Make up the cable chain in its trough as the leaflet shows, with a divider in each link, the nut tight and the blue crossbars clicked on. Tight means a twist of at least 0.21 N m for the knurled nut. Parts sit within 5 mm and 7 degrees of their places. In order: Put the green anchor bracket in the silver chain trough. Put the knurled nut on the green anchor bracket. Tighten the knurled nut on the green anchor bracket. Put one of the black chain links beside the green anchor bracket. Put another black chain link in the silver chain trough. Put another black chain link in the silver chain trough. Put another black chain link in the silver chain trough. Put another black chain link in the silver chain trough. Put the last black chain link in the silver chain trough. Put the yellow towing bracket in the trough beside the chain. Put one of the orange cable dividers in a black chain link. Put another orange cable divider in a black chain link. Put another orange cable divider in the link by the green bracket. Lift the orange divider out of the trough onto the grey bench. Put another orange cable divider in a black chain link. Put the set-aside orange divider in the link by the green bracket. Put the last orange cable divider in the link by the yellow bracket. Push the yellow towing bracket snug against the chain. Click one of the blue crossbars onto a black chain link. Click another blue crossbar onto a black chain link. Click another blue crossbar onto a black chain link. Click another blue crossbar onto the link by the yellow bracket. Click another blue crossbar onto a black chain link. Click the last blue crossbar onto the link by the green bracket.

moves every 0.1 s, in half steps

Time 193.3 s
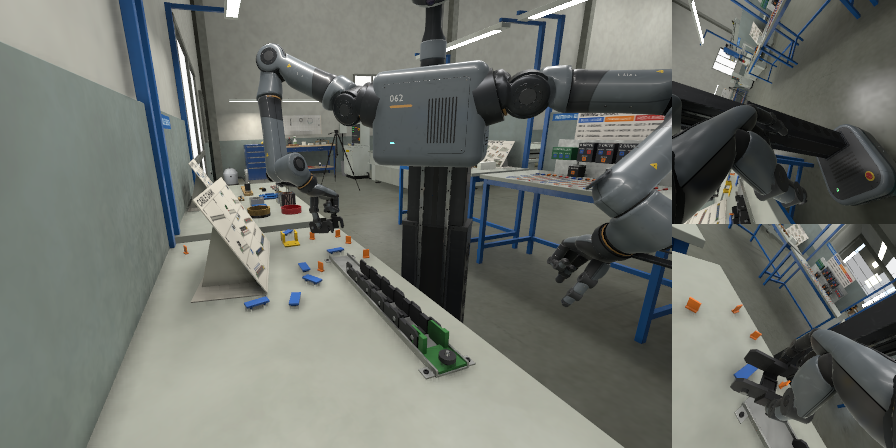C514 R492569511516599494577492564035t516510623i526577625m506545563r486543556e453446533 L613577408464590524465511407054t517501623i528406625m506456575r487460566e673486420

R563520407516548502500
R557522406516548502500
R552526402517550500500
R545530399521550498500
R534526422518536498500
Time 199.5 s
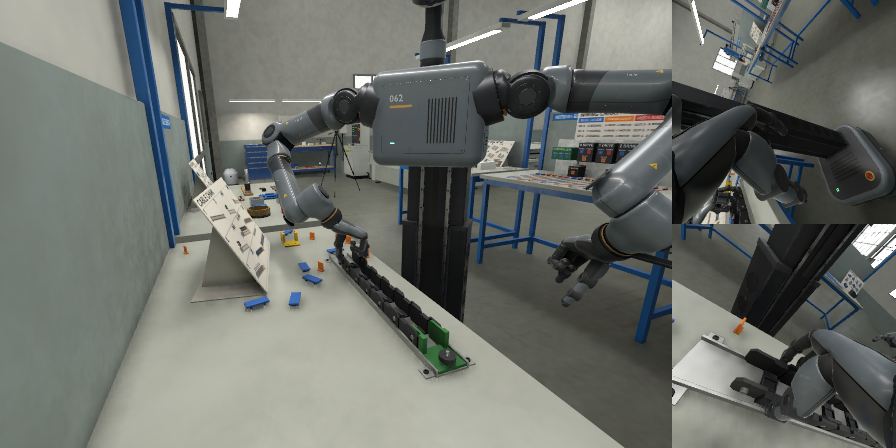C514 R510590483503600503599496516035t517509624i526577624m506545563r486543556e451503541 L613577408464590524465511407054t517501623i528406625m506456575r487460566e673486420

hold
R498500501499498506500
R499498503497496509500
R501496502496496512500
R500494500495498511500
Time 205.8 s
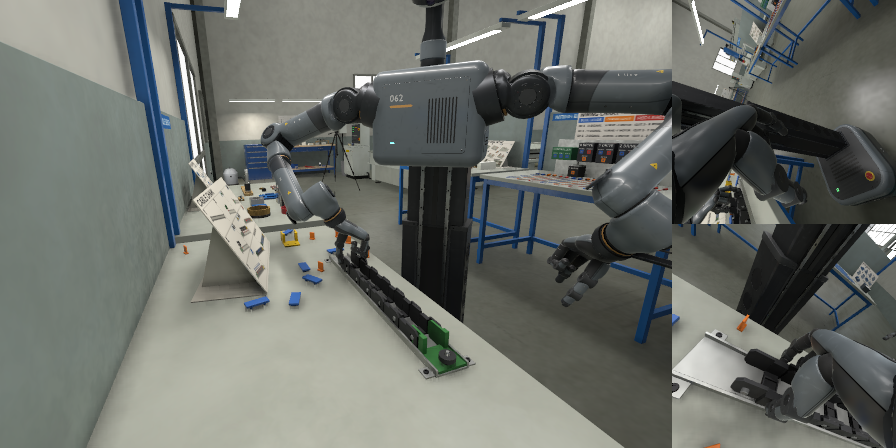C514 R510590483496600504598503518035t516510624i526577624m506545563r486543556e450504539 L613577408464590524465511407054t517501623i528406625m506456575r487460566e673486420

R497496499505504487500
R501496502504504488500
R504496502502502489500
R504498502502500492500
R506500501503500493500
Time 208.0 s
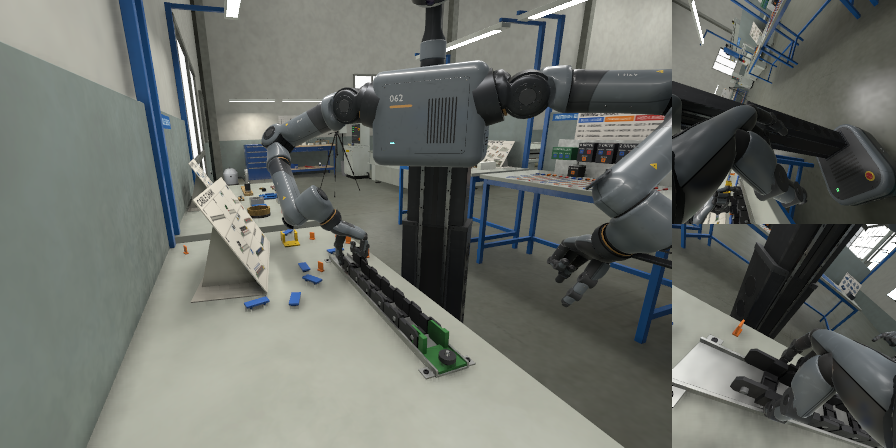C514 R510590483506600507599493516037t517508624i526578625m506545563r486543556e451505540 L613577408464590524465511407054t517501623i528406625m506456575r487460566e673486420

Rt500498500i500501500
Rt500498500i500501500
Rt501495500i501507500m500500502r500499502
Rt500493500i501510500m500499506r500499505
Rt500496500m500498507r500498506
Rt500501500i500498500m500499509r500499508
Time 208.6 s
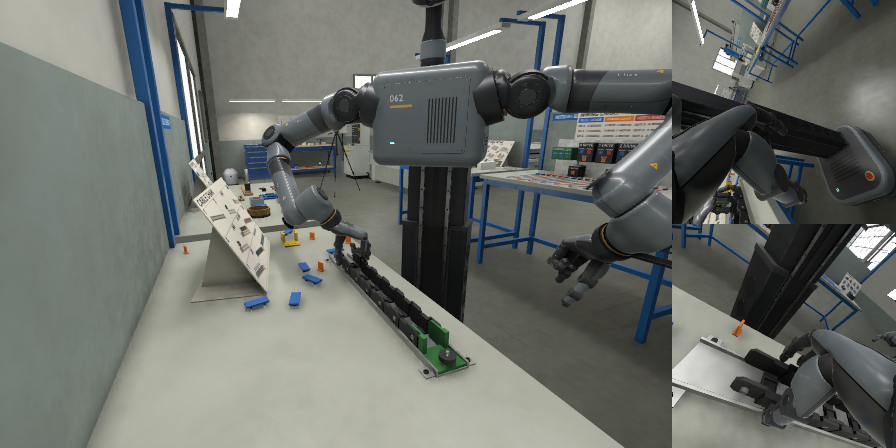C514 R510590483506600507599493516049t517501624i527589625m506543570r487541562e451505540 L613577408464590524465511407054t517501623i528406625m506456575r487460566e673486420

Rt500504500r500499506
Rt500504500i500495500m500501504
Rt500504500i500495500
Rt500504500i500495500
Ri500495500
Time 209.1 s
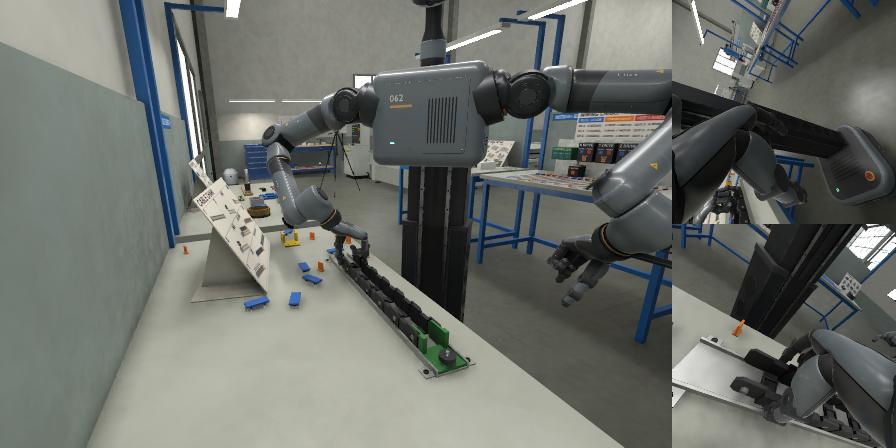C514 R510590483506600507599493516040t517506624i527581625m506544575r487540567e451505540 L613577408464590524465511407054t517501623i528406625m506456575r487460566e673486420

Rt500503500i500495500
Rt500499500i500499500
Rt500506500i499493499m500500499r500500499
Rt501517499i499484497m500500497r500500497
Rt501527497i498475494
Rt502526497m500500497r500500497
Rt503528496i498474493m500500497r500500497
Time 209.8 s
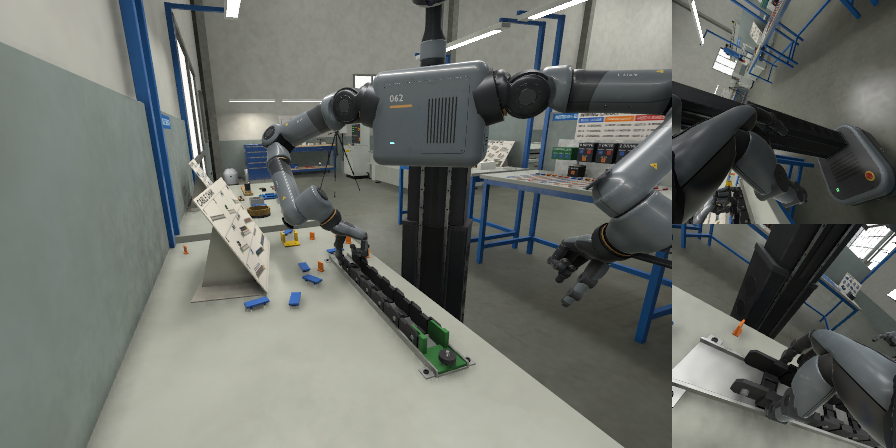C514 R510590483506600507599493516035t515509624i526576625m506544572r487540564e451505540 L613577408464590524465511407054t517501623i528406625m506456575r487460566e673486420

Rm500500497r500500497
Rm500500497r500500497
Rt504528496m500500497r500500497
hold
Rm500500497r500501498
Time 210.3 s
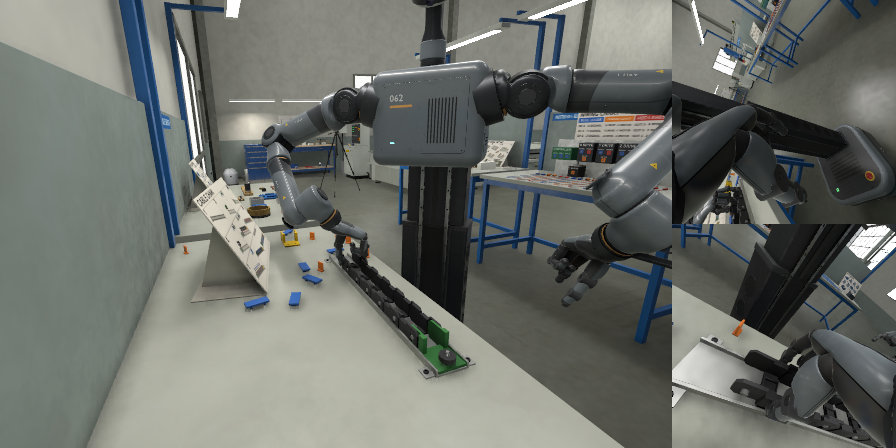C514 R510590483506600506599493515035t515509624i526576625m506544567r487540559e451505540 L613577408464590524465511407054t517501623i528406625m506456575r487460566e673486420

R502498499499500503500
R503496501497500507500m500500497r500501499
R502496499497500507500
R499496498t505528496m500501498r500501499
R497498499
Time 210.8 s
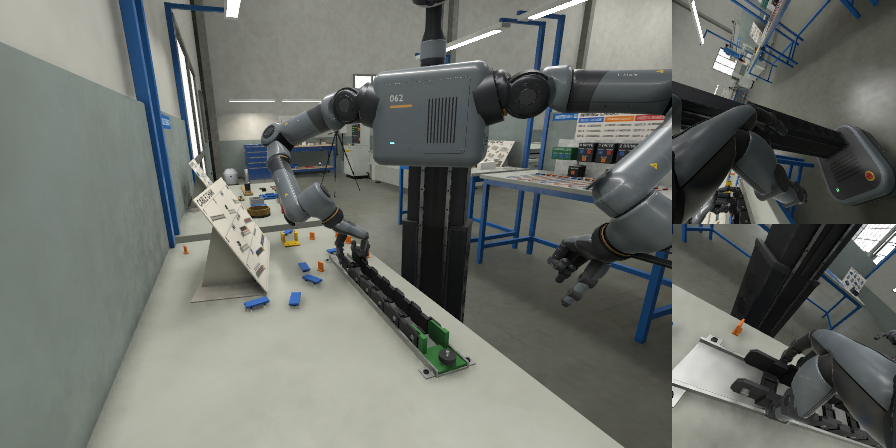C514 R511589483502600505599497515035t515509624i526576625m506544564r487542557e450504540 L613577408464590524465511407054t517501623i528406625m506456575r487460566e673486420

hold
hold
hold
hold
R500504500501498502500
R500508500
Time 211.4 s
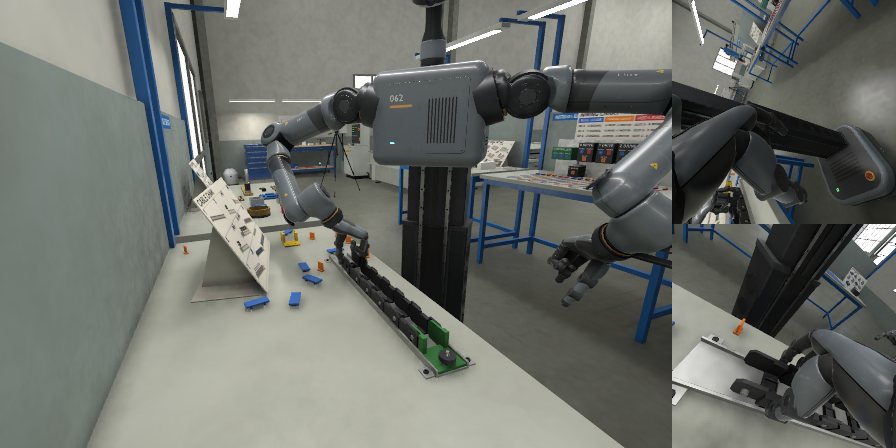C514 R510590483501600506599498516035t516509624i526576625m506545563r487542557e450504540 L613577408464590524465511407054t517501623i528406625m506456575r487460566e673486420

R500508500
R500508500
R501508502
R499506503
R498506501
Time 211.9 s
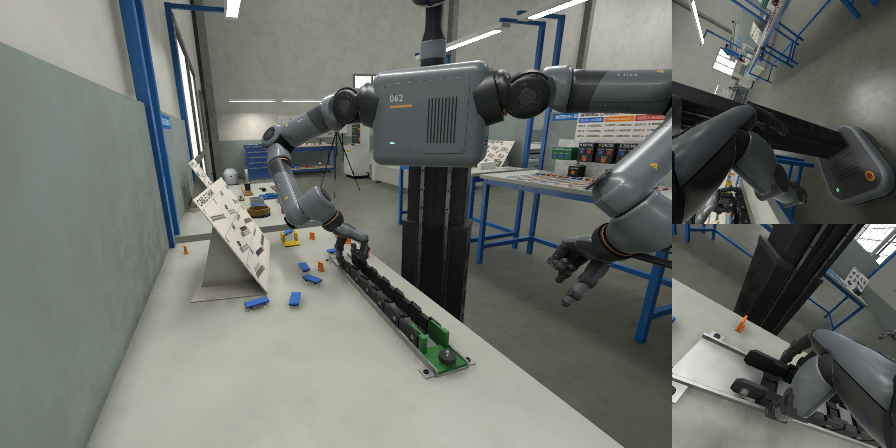C514 R510592483501600506599498516035t516509624i526576625m506545563r487542557e451505539 L613577408464590524465511407054t517501623i528406625m506456575r487460566e673486420

R500506500
hold
R500502500
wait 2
Rt503518499i498483497
R500500500t501504500i500496500
Rt500499500i500501500
R500496500t500499500i500501500
R500482500t500498500i500501500
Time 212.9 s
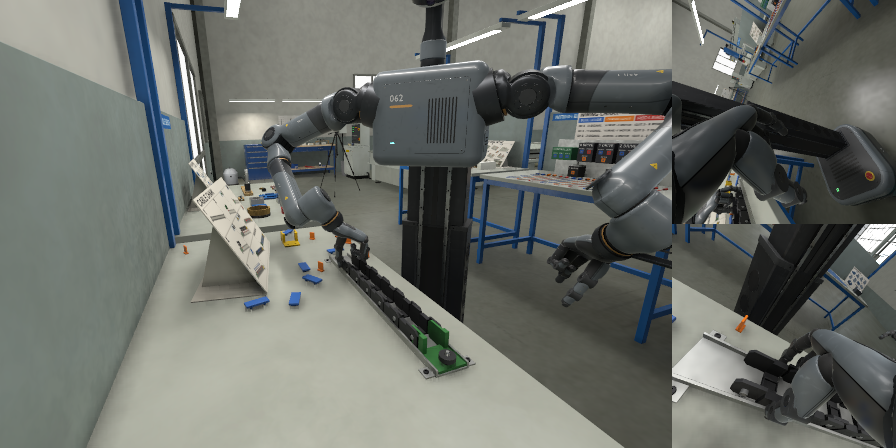C514 R510592483501600506599498516039t516507624i526579625m506545563r487542557e451505539 L613577408464590524465511407054t517501623i528406625m506456575r487460566e673486420

R499466498t500498500i500502500
R489446498t501494500i501509500m500499503r500499502
R473430496t501490500i502515500m500500506r500499505
R447436493t501493500m500500506r500499505
R427450492502502499500t500498500m500500506r500499506
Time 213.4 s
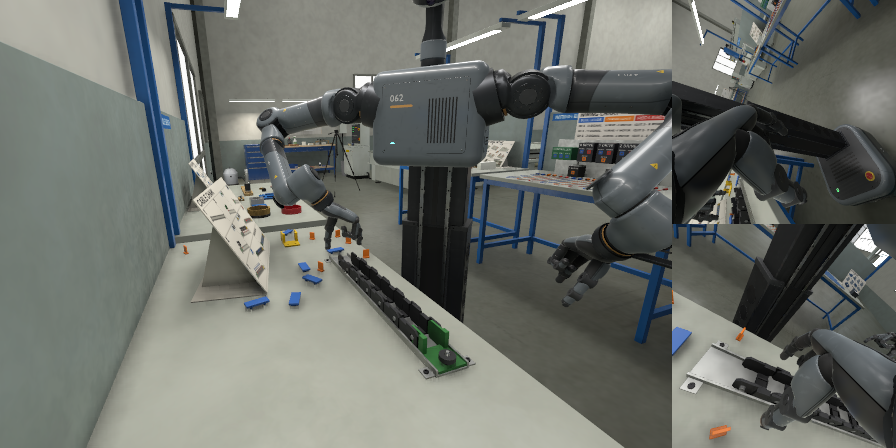C514 R502576482501600506599498516055t517497624i528593625m506545569r487541562e447492540 L613577408464590524465511407054t517501623i528406625m506456575r487460566e673486420

R444472492t500501500m500500505r500499505
R471492496m500499505
Rr500500502
hold
R500500500
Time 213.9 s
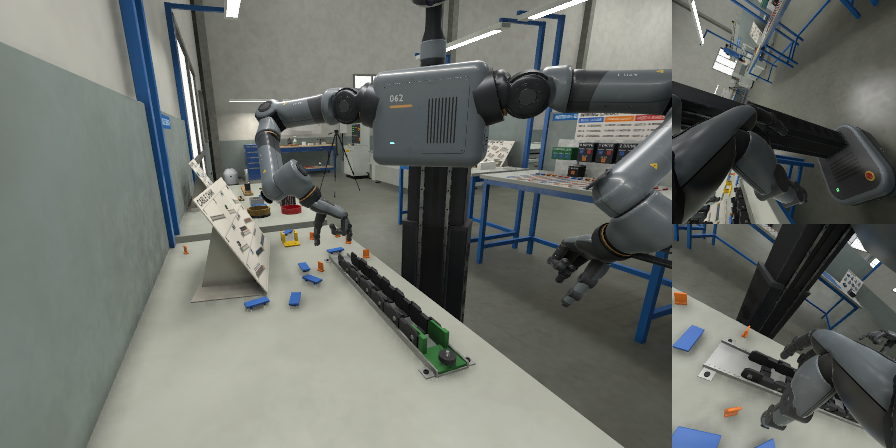C514 R496574481502600506599498515054t517499624i528594625m506543575r487540566e447486541 L613577408464590524465511407054t517501623i528406625m506456575r487460566e673486420

hold
hold
B500500494
B500500483
B500500470
B500500458
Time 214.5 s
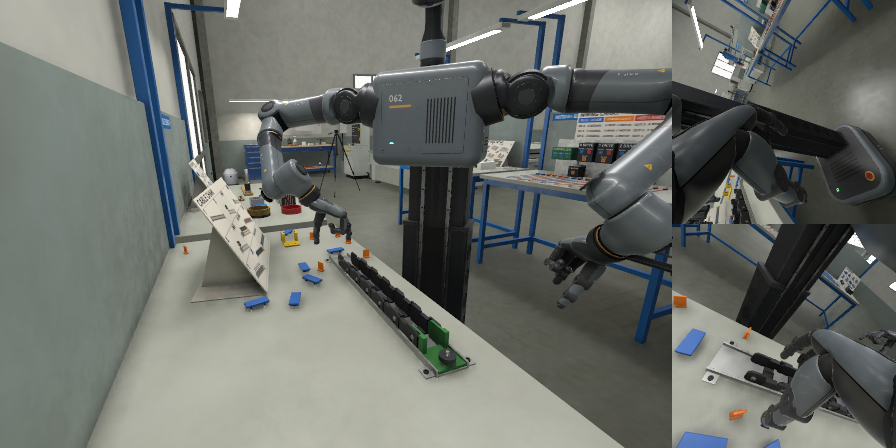C514 R495574484502600506599498511054t517499624i528594625m506543575r487540566e449486546 L609577406465590526461511408054t517501623i528406625m506456575r487460566e670486416

L497500499 B500500449
B500500441
L498500501 B500500434
B500500429
R501500502 B500500425
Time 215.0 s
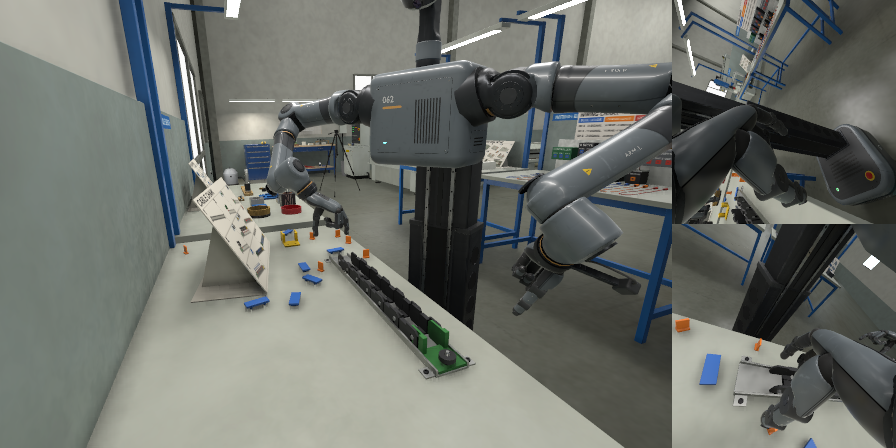C514 R494574502503600506599498488054t517499624i528594625m506543575r487540566e463486573 L586577399472590533441511420054t517501623i528406625m506456575r487460566e648486395

B500500423
L498498501 B500500424
B500500426
L500500500 B500500430
B500500436
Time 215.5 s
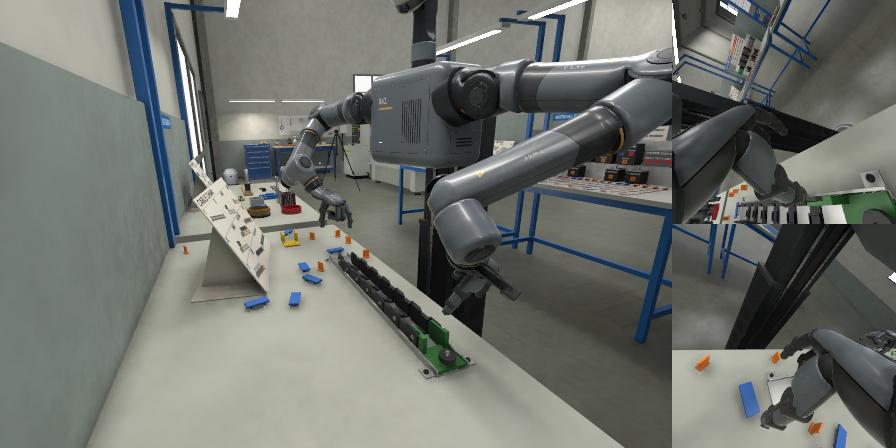C514 R498574523505600504592498460054t517499624i528594625m506543575r487540566e489485600 L557577399482590539421511440054t517501623i528406625m506456575r487460566e615486377

B500500444
L502500499 B500500453
B500500463
L502500499 B500500475
B500500486
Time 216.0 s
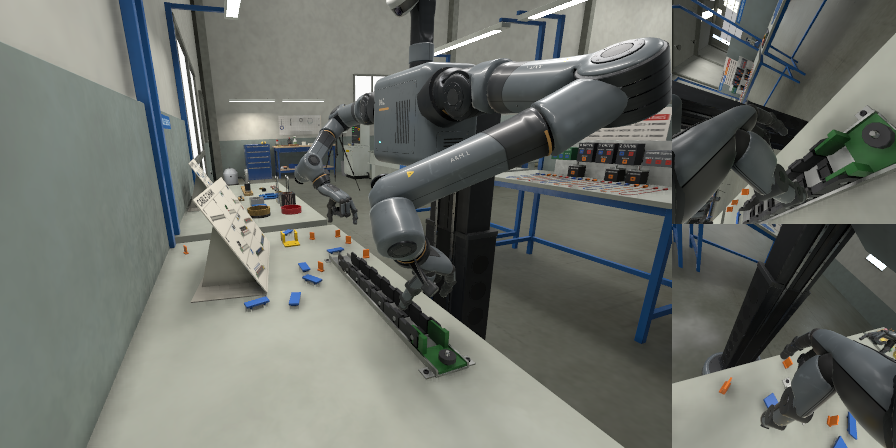C514 R503574535505600503584498445054t517499624i528594625m506543575r487540566e507485612 L541577402489590542412511454054t517501623i528406625m506456575r487460566e595486371

R499498498 L503500498
hold
L500500500
hold
hold
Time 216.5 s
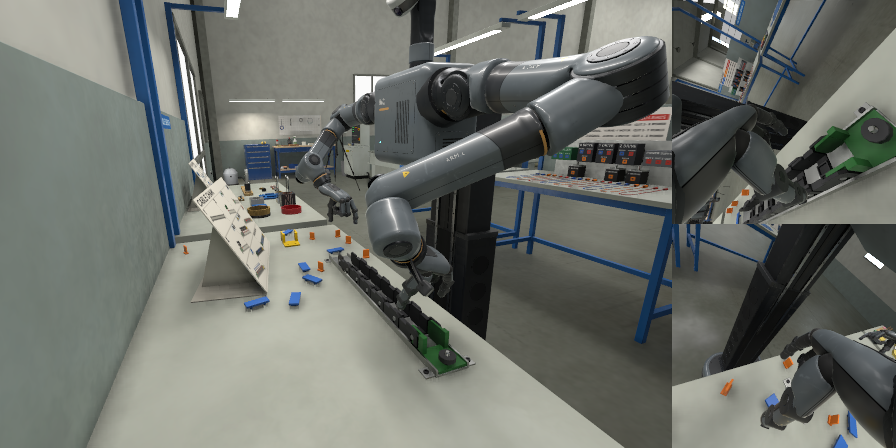C514 R503574535505600504583498445054t517499624i528594625m506543575r487540566e508485612 L541577402490590542412511454054t517501623i528406625m506456575r487460566e594486371

R496496501500502500500
R487494502500508500500
R456500503500532500500
R424508506500556500500
R412514509498570501500
